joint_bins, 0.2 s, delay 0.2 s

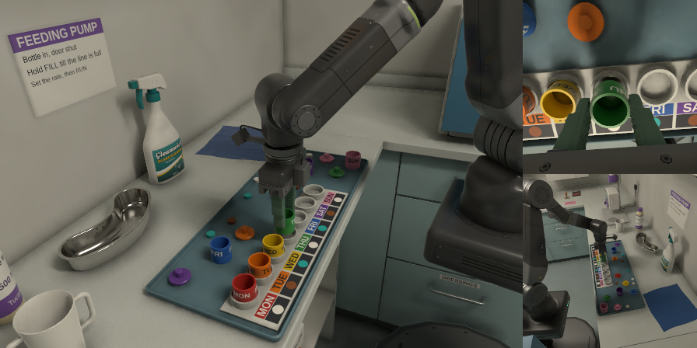R joints -52 35 94 0 52 43, 391 322 946, 0 0 -100, 15 -99 0, 37. Torso joints 471. Camera 72 831 1371, 51 -71 -49, -83 -56 -5

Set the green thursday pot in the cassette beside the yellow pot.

128 132 130 128 122 128 82 128
